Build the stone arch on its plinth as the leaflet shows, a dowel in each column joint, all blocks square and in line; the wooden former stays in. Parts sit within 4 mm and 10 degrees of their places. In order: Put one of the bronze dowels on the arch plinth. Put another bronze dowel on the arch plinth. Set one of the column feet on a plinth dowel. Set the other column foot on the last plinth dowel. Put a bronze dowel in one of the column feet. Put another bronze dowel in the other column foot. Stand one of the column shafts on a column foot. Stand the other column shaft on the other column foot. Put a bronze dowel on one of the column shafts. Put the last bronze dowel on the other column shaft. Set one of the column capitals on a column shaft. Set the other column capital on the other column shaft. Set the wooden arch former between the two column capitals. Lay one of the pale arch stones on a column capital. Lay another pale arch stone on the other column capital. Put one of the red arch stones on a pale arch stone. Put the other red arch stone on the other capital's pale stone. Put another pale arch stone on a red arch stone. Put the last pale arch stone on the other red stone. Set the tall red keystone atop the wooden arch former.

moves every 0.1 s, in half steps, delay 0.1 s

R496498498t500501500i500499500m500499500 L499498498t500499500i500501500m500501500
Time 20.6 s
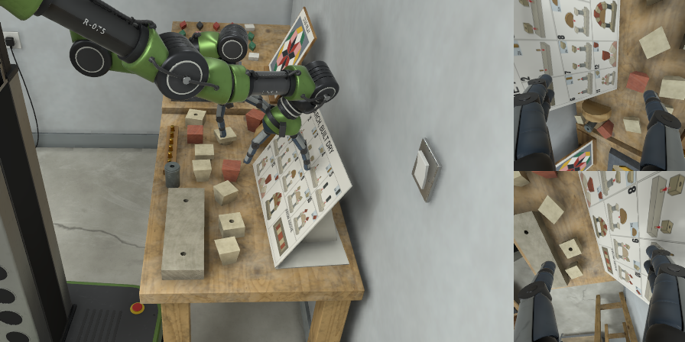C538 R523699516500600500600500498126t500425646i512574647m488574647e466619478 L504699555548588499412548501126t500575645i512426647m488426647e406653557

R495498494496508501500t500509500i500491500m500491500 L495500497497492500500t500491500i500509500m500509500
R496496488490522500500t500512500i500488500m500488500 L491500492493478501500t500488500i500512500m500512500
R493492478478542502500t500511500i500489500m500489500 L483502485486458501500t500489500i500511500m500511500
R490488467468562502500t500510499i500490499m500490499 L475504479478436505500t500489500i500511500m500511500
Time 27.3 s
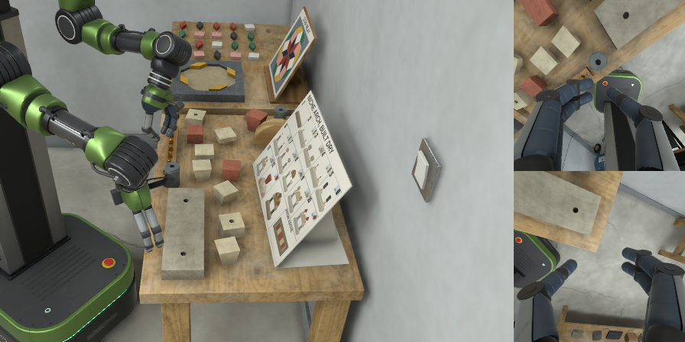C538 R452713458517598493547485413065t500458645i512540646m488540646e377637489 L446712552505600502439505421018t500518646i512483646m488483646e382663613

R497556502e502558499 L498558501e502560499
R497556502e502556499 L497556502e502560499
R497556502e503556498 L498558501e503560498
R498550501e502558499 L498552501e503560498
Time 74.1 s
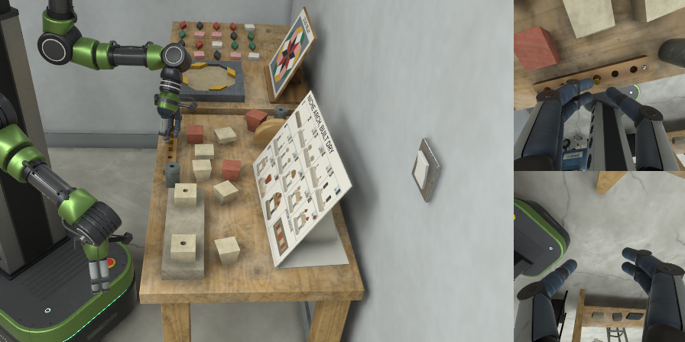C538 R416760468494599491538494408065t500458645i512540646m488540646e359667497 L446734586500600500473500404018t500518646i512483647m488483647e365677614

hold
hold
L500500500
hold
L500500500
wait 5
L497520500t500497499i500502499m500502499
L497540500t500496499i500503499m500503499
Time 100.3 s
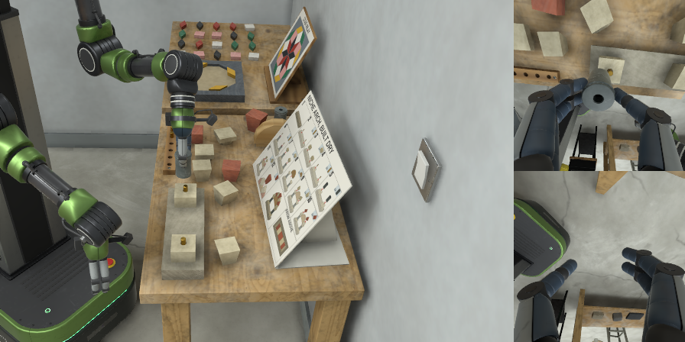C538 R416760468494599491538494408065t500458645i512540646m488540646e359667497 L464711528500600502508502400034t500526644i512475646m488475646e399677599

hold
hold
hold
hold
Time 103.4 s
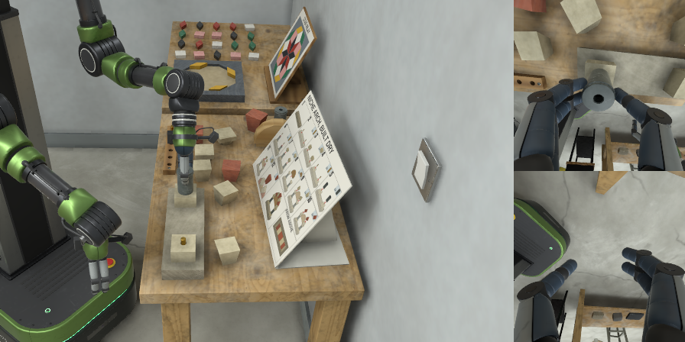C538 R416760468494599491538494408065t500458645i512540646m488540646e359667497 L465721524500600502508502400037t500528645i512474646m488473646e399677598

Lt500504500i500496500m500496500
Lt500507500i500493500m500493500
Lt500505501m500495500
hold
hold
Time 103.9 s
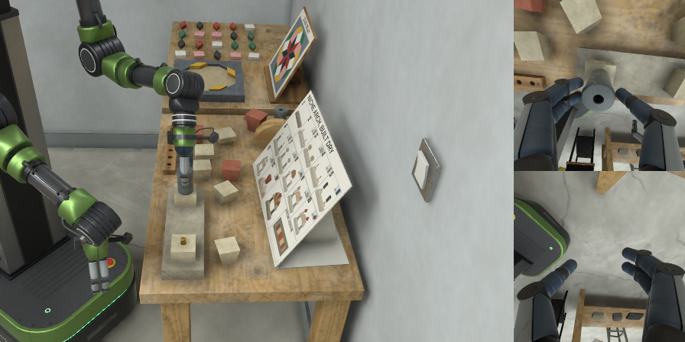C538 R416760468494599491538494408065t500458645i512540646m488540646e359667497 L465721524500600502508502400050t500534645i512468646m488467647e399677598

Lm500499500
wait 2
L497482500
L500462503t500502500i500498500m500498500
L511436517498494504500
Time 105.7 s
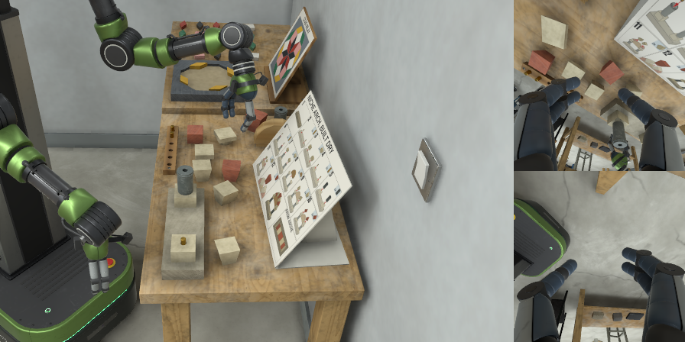C538 R416760468494599491538494408065t500458645i512540646m488540646e359667497 L500709579486599500564509424054t500536646i512465646m488465646e414674607

L591516658507454492500
L591518658505454491500
L589520659505454491500
L588524657506456488500
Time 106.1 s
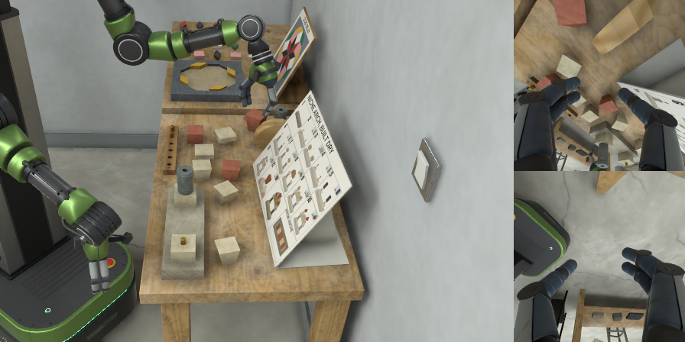C538 R416760468494599491538494408065t500458645i512540646m488540646e359667498 L513712600489599500579509439054t500536646i512465646m488465646e419672611

L587530656504456486500
L582544649506456485500
L576554639505458483500
L557560605504466486500
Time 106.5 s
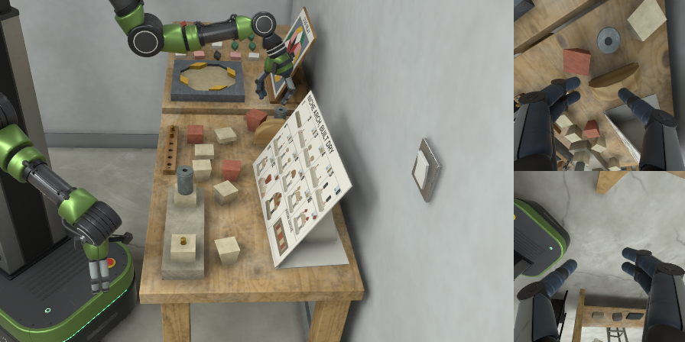C538 R416760468494599491538494408065t500458645i512540646m488540646e359667498 L528718626495600499593504462054t500536646i512465646m488465646e429667619

L536558568501476489500
L516544533
hold
hold
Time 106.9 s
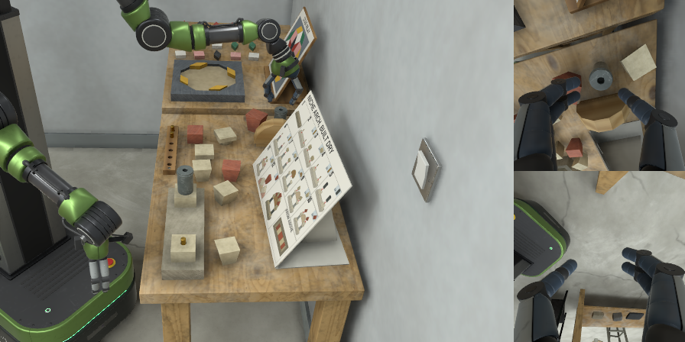C538 R416760468494599491538494408065t500458645i512540646m488540646e359667497 L533726635499600499596500472054t500536646i512465646m488465646e431665622

L497502500502500499500
L497500500
hold
hold
hold
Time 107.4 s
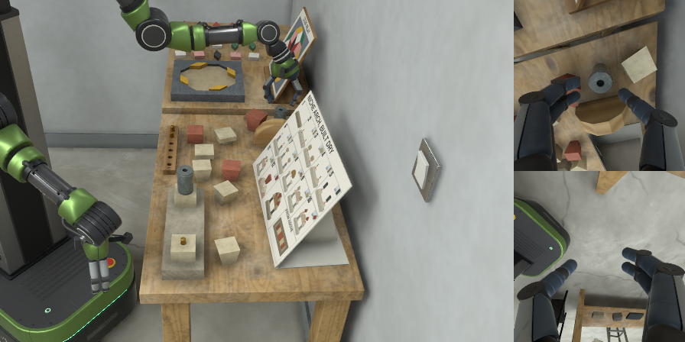C538 R416760468494599491538494408065t500458645i512540646m488540646e359667497 L533727635500600500596500472054t500536646i512465646m488465646e431665622

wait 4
L498498497
hold
hold
L496496498
hold
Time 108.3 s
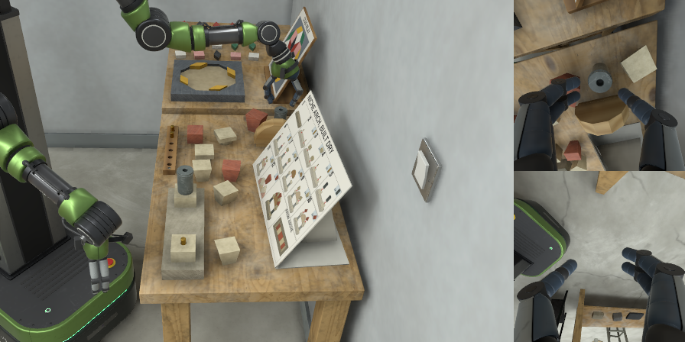C538 R416760468494599491538494408065t500458645i512540646m488540646e359667497 L533726635500600500596500472054t500536646i512465646m488465646e431665622

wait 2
L500516500t500496500i500504500m500504500
L501534502i500503500m500503500
L503548500t500497500
L502550499t500495499i500503500m500504500
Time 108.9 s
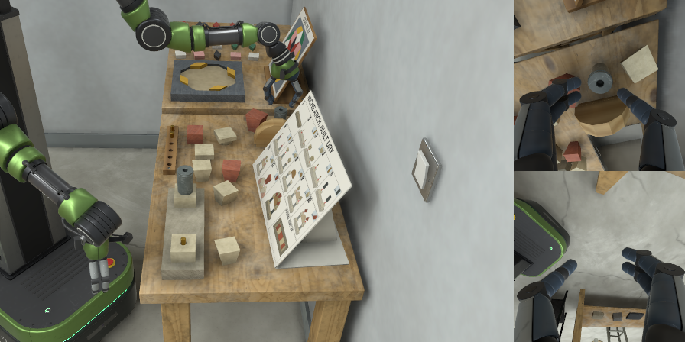C538 R416760468494599491538494408065t500458645i512540646m488540646e359667497 L533729635500600500596500472049t500533646i512467646m488467646e432665622

L500546500t500499500i500501500m500501500
L497540500
L497526500t500502500
Lt500501500
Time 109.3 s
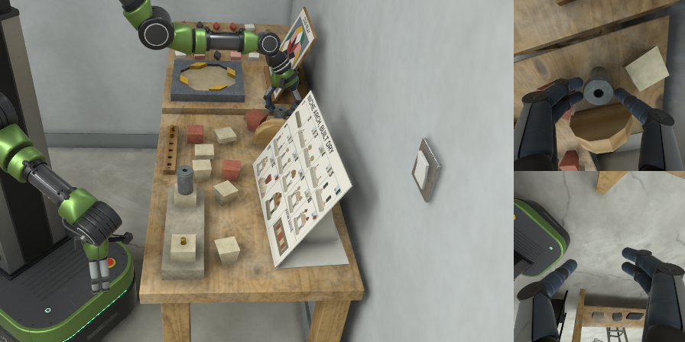C538 R416760468494599491538494408065t500458645i512540646m488540646e359667497 L533737635500600500596500472046t500532645i512469646m488469647e433664622

hold
Lt500496500i500504500m500504500
Lt500495500i500505500m500505500
hold
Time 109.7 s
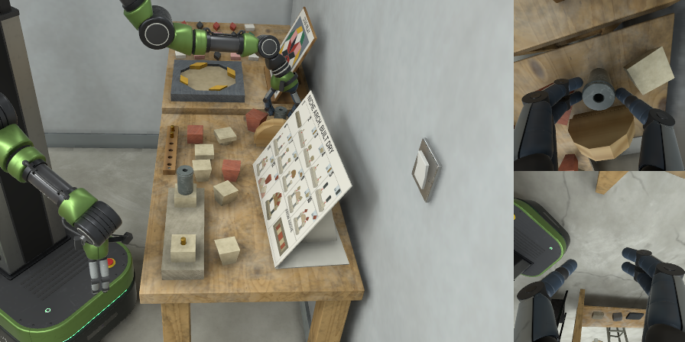C538 R416760468494599491538494408065t500458645i512540646m488540646e359667498 L533738635500600500596500472044t500531645i512470646m488470647e433664622

Lt500495500i500505500m500505500
Lt500495500i500505500m500505500
Lt500501500i500501500m500505500
Lt500497499i500502499m500502499
Lt500490497i500507498m500506498
Lt500484495i500511497m500510497
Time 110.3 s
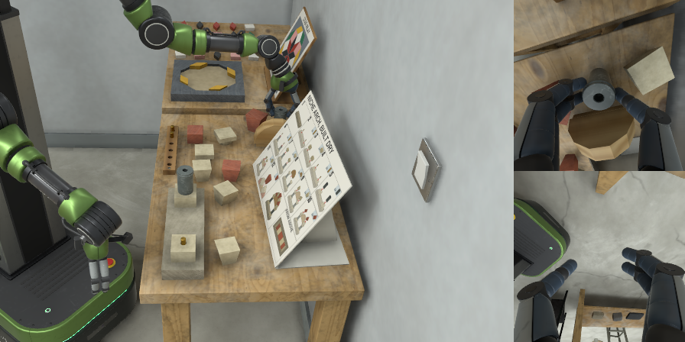C538 R416760468494599491538494408065t500458645i512540646m488540646e359667497 L533738635500600500596500472036t500527645i512474646m488475646e433664622

Lt500484495i500511497m500511497
Li500512497
Lm500512497
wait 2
L497478500
L498454497499500498500
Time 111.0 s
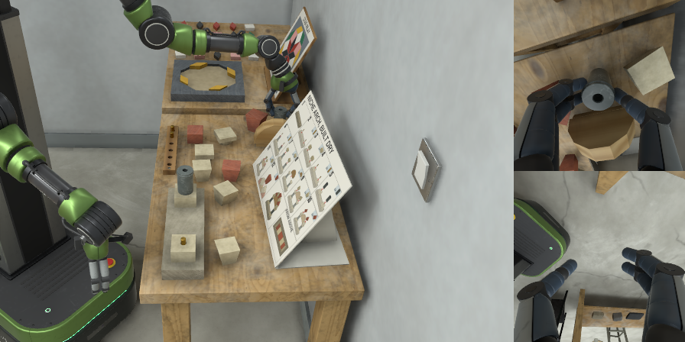C538 R416760468494599491538494408065t500458645i512540646m488540646e359667498 L533738635500600500596500472034t500526645i512475646m488475646e433664622

L497416487498508497500
L492384471495518497500
L481364444494530499500
L466362418495540507500
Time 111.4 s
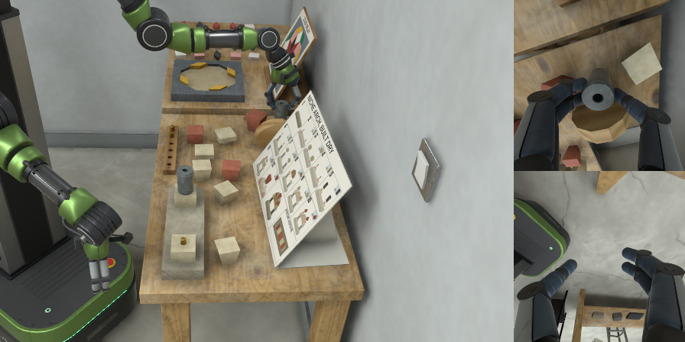C538 R416760468494599491538494408065t500458645i512540646m488540646e359667498 L533729633501600499595499469034t500526645i512475646m488475646e431665622

L452378387494548512500
L442400368496550518500
L435426350496552521500
L431444341497550522500
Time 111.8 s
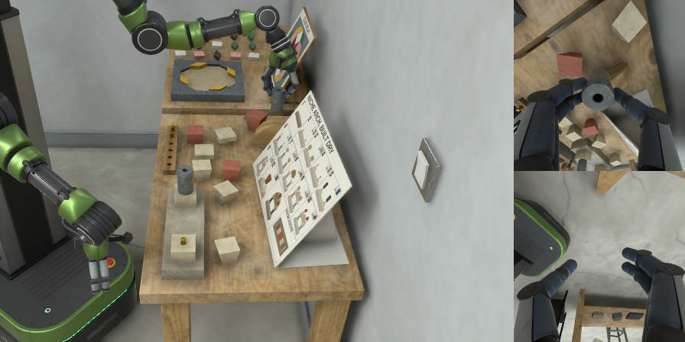C538 R416760468494599491538494408065t500458645i512540646m488540646e359667497 L528710619497600497586501449034t500526645i512475646m488475646e429667618

L429458335497550522500
L427468333497550522500
L428476330496550521500
L429480329496552518500
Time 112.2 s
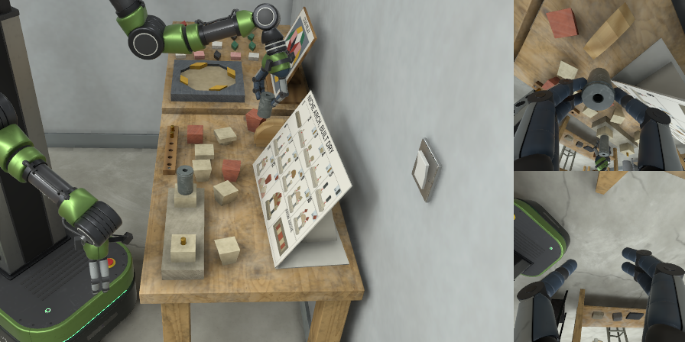C538 R416760468494599491538494408065t500458645i512540646m488540646e359667498 L516703591483599499567510426034t500526645i512475646m488475646e430667608

L429484329496552514500
L429486329494552512500
L428488330495550509500
L428490330493550508500
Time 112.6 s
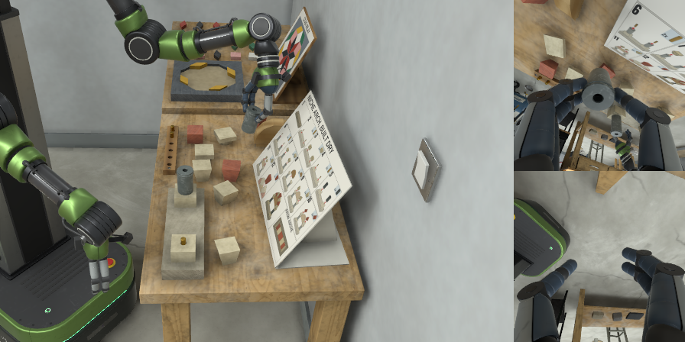C538 R416760468494599491538494408065t500458645i512540646m488540646e359667498 L506701566476597503544513411034t500526645i512475646m488475646e430666599

L428490330492550503500
L428492330491550502500
L426494329490548497500
L426494332490548497500
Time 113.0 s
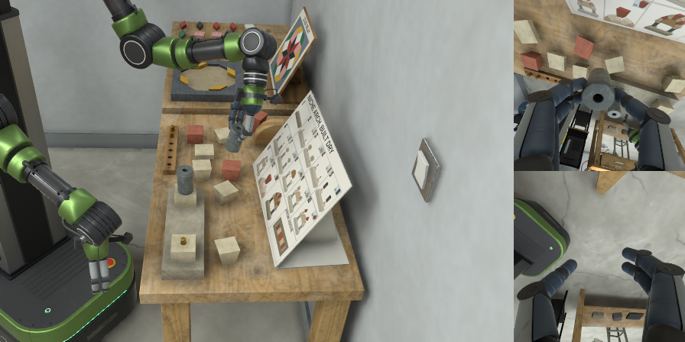C538 R416760468494599491538494408065t500458645i512540646m488540646e359667498 L495700540475597506518511402034t500526645i512475646m488475646e430664588

L426496332488548494500
L425498333488548491500
L425502333487546490500
L423506334486546486500
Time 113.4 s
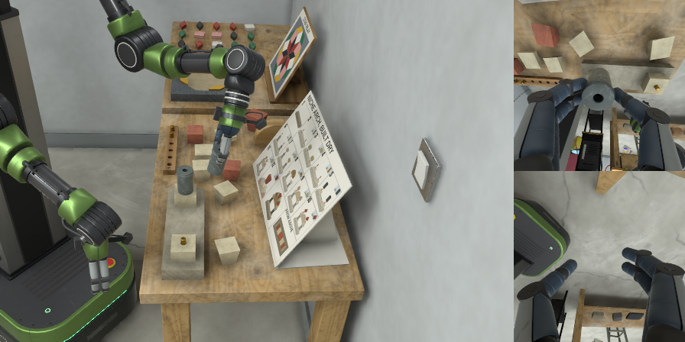C538 R416760468494599491538494408065t500458645i512540646m488540646e359667498 L486700517479598507496506400034t500526645i512475646m488475646e429661580

L424516336486544483500
L425526340485544478500
L431542358486542476500
L442554381489538476500
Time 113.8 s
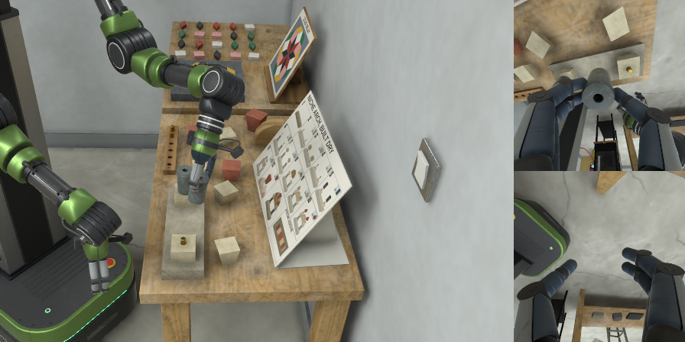C538 R416760468494599491538494408065t500458645i512540646m488540646e359667498 L474703488490599504470501405034t500526645i512475646m488475646e425655565

L459560423491526482500
L478558459
L492542486
L499522498498502497500
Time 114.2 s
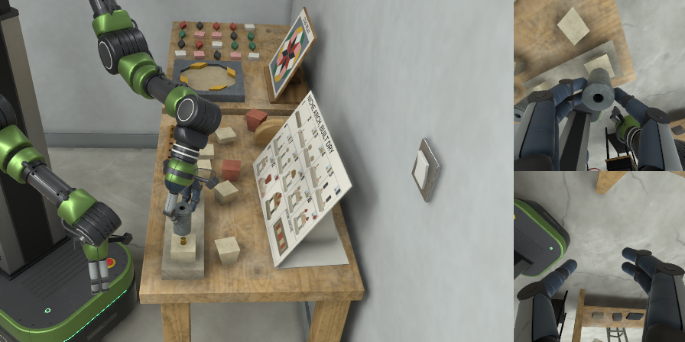C538 R416760468494599491538494408065t500458645i512540646m488540646e359667498 L468712476500600501457501410034t500526645i512475646m488475646e423653560

hold
hold
hold
hold
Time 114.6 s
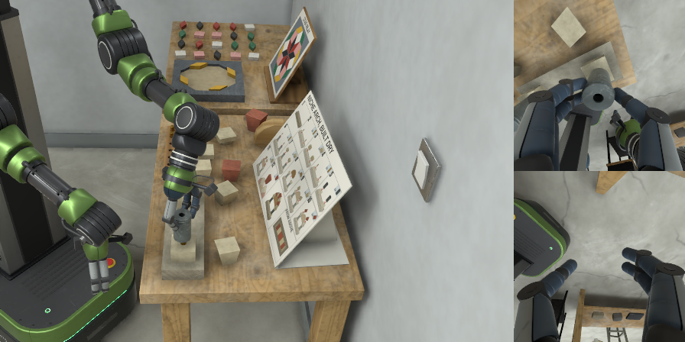C538 R416760468494599491538494408065t500458645i512540646m488540646e359667498 L468714475501600500456501410034t500526645i512475646m488475646e423653560

hold
hold
L499498506
hold
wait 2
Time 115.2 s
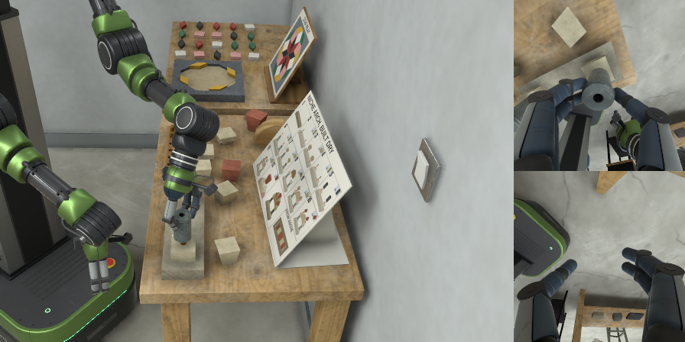C538 R416760468494599491538494408065t500458645i512540646m488540646e359667498 L468715476501600500456501410034t500526645i512475646m488475646e423654560

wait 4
L500496503501500502500
L502500503504500502500
L502504503
L501508502
L500510503
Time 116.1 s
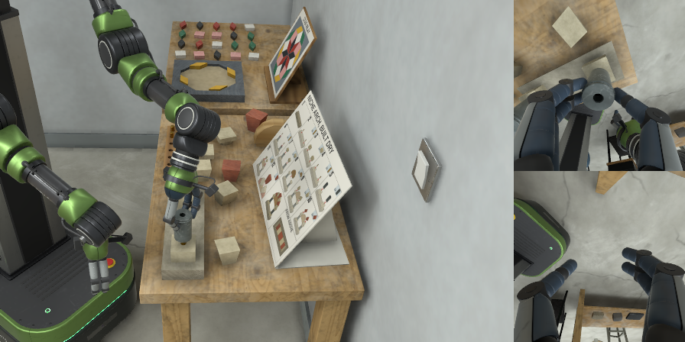C538 R416760468494599491538494408065t500458645i512540646m488540646e359667498 L469715476500600502456502410034t500526645i512475646m488475646e424652559

L498510501
L498510501
L498510501t500487497m500513496
L500510503
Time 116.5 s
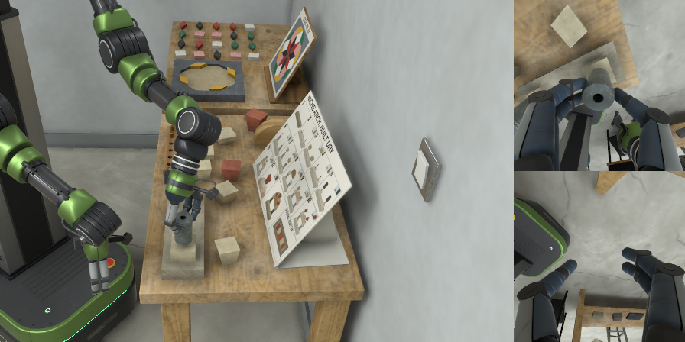C538 R416760468494599491538494408065t500458645i512540646m488540646e359667498 L469717476500600502457502410034t500526645i512475646m488475646e424652559

L500510503
L500510503
L497510502
L497508502
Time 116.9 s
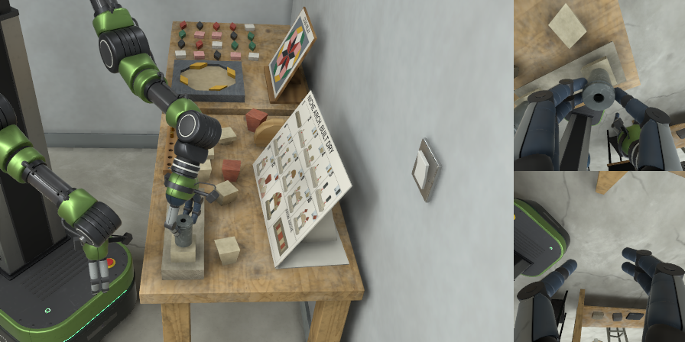C538 R416760468494599491538494408065t500458645i512540646m488540646e359667498 L469719476500600502456502410034t500526645i512475646m488475646e424651559

hold
hold
hold
Lt500489497i500509497m500509497
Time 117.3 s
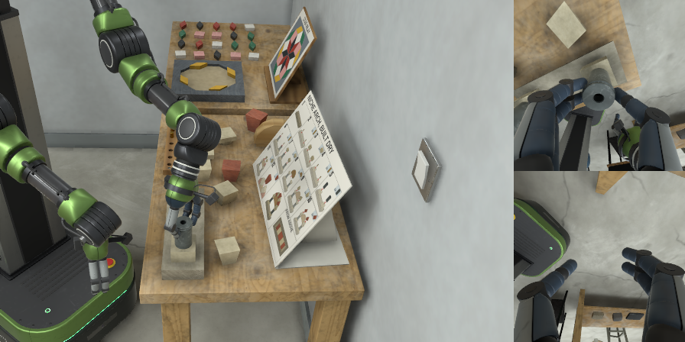C538 R416760468494599491538494408065t500458645i512540646m488540646e359667498 L469720476500600502456502410034t500526645i512475646m488475646e424651559

Lt500496499i500503499m500503499
Lt500501500i500499500m500499500
Lt500502500i500498500m500498500
L500500503t500503500i500497500m500497500
Lt500504500i500496500m500496500
Lt500506500i500494500m500493500
hold
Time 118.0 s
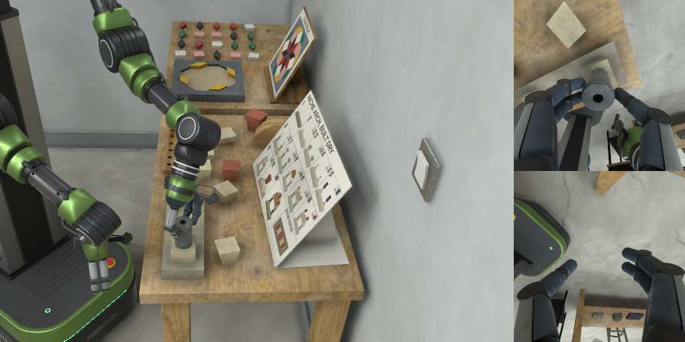C538 R416760468494599491538494408065t500458645i512540646m488540646e359667498 L469721476500600502456502410042t500530645i512471646m488471646e424651559

L497498502t500504500m500496500
hold
hold
hold
hold
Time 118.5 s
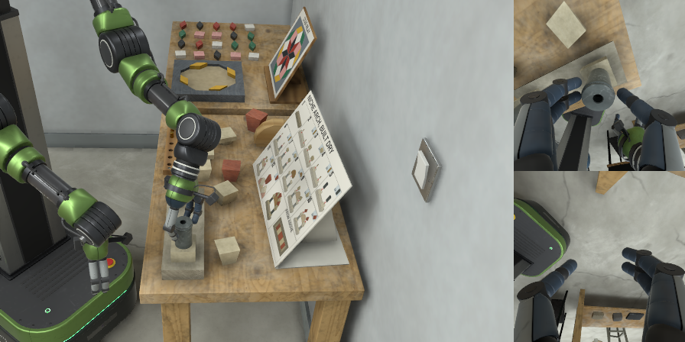C538 R416760468494599491538494408065t500458645i512540646m488540646e359667498 L469721476500600502456502410051t500535645i512467646m488466646e424651559

L500480503
L499458506t500496500i500504500m500504500
L498434520500500503500t500488500i500512500m500512500
L493422543499502508500
L485430588498502514500t500488500i500512500m500512500
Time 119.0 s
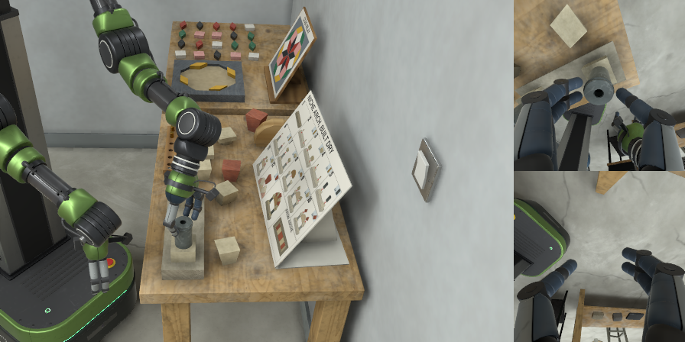C538 R416760468494599491538494408065t500458645i512540646m488540646e359667498 L469716476500600502456502410044t500531645i512470646m488470646e424652560

L480446630501502517500t500498500i500501500m500501500
L475470665504502518500t500494498i500505499m500505499
L471488680504502518500t500499500i500501500m500501500
L471502686504500515500t500494499i500505499m500505499
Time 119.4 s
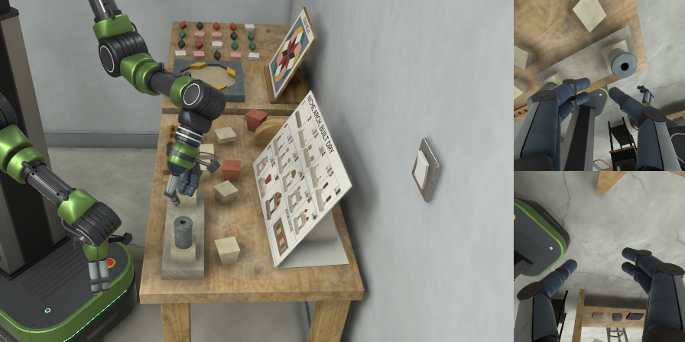C538 R416760468494599492538494408065t500458645i512540646m488540646e359667498 L466707495491600502456498410024t500521645i512480646m488479646e419664575

L469512687504498512500t500500501i500502500m500502500
L466518687506496511500t500498500i500502500m500502500
L466524687505492509500t500493498i500506499m500506499
L465528685503490508500t500499500i500500501m500500501
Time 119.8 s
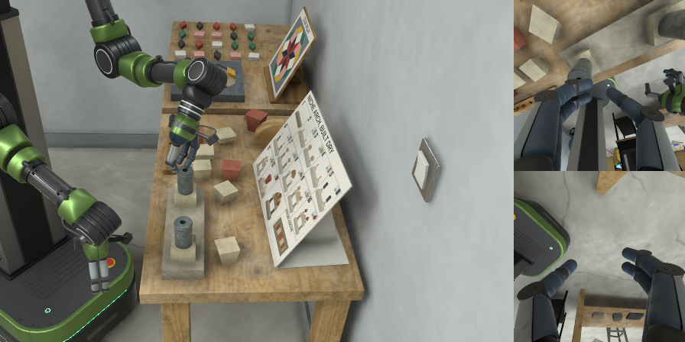C538 R416760468494599491538494408065t500458645i512540646m488540646e359667498 L462708520486599502456496410019t500519645i512482646m488482646e412671588

L465530685504488505500t500494498i500504499m500504499
L465532685502484503500t500504502i500498501m500498501
L464534684503482500500
L461538683504478499500
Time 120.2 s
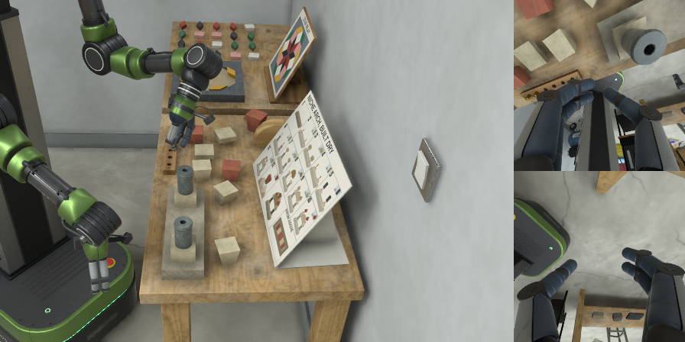C538 R416760468494599491538494408065t500458645i512540646m488540646e359667497 L457712548483599502462496408012t500514644i512485646m488485646e399677603

L461540683505474496500
L460544682505470491500
L460550679504466486500
L460562669504462479500
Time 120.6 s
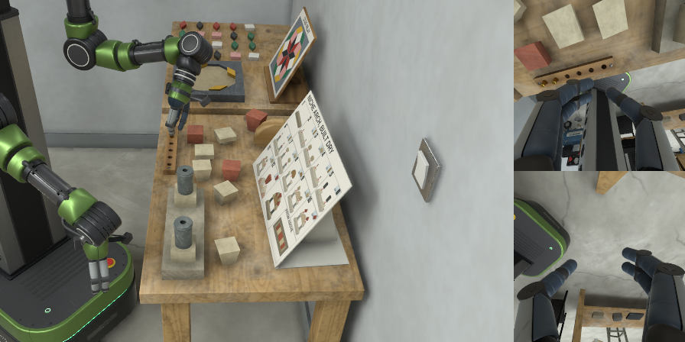C538 R416760468494599491538494408065t500458645i512540646m488540646e359667497 L452718575484599501474497403018t500518646i512483646m488483647e382679612

L462574655503460475500
L468576617503468478500
L477572577504476482500
L487550541
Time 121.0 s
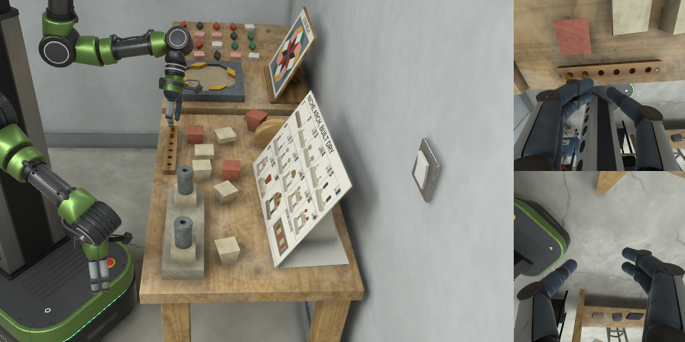C538 R416760468494599491538494408065t500458645i512540646m488540646e359667497 L446729601496600499495499400018t500518646i512483647m488483647e363676609

L492530519502494493500
L496512508
hold
hold
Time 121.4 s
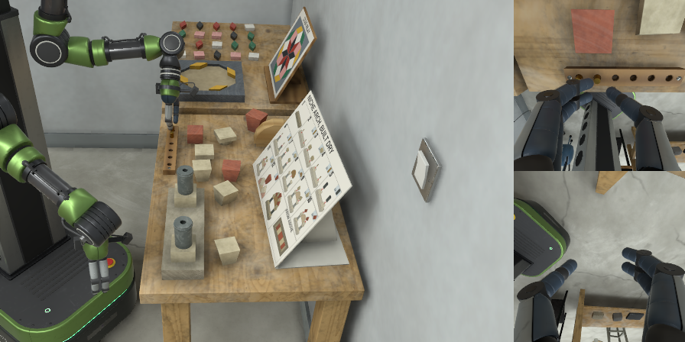C538 R416760468494599491538494408065t500458645i512540646m488540646e359667497 L445734604500600500499500400018t500518646i512483647m488483647e360676607

L498500501
hold
hold
L500500500
L499500498
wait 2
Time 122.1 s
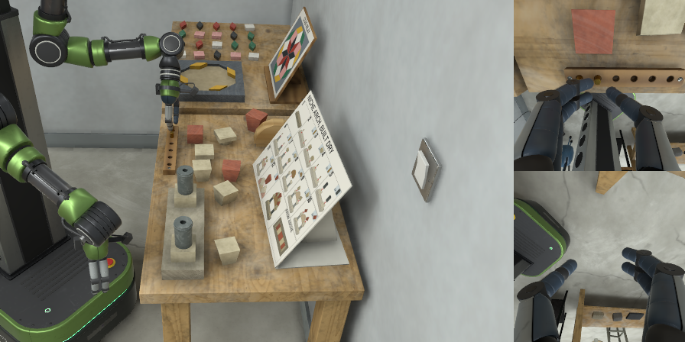C538 R416760468494599491538494408065t500458645i512540646m488540646e359667497 L445735604500600500499500400018t500518646i512483647m488483647e360676608

hold
L498500501
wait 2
L498520501t500497499i500501500m500501500
L500540500t500496498i500502499m500503499
L499554498t500498500i500501500m500501500
L500554500t500498499i500502499m500502499
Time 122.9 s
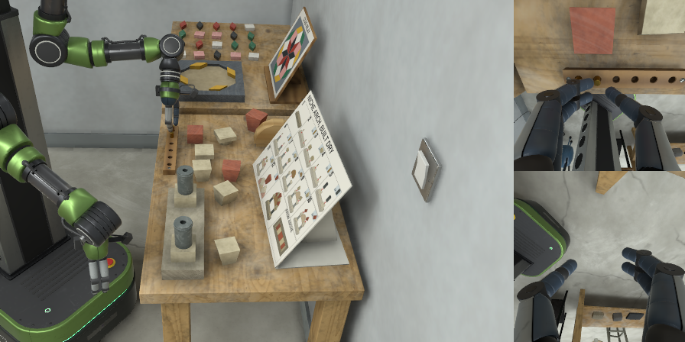C538 R416760468494599491538494408065t500458645i512540646m488540646e359667497 L445738604500600500499500400014t500516645i512484646m488484646e361676608

L498540501
Lt500500501i500501500m500501500
Lt500499500i500501500m500501500
hold
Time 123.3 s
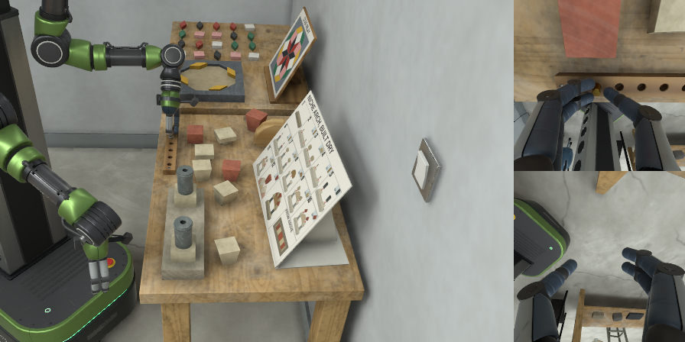C538 R416760468494599491538494408065t500458645i512540646m488540646e359667497 L445744604500600500499500400012t500515644i512485646m488485646e361676608

L497500500t500501501i500500501m500500501
Lt500498500i500501500m500501500
Lt500498501i500502501m500502501
Lt500495500i500504500m500505500
Lt500496500i500504500
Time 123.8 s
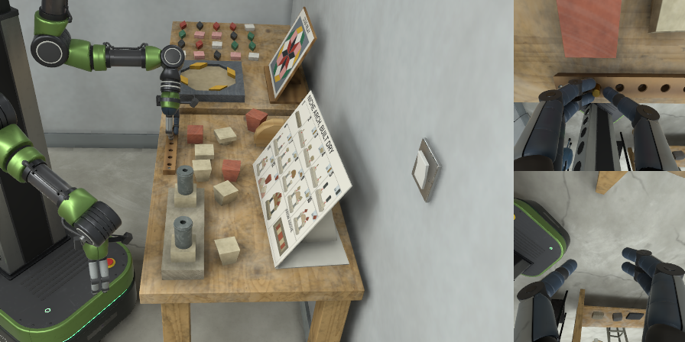C538 R416760468494599491538494408065t500458645i512540646m488540646e359667497 L445744604500600500499500400008t500513646i512487647m488487647e361676608

Lt500495500i500505500m500505500
Lt500495500i500505500m500505500
Lt500501500i500501500m500505500
Lt500499499i500502499m500501499
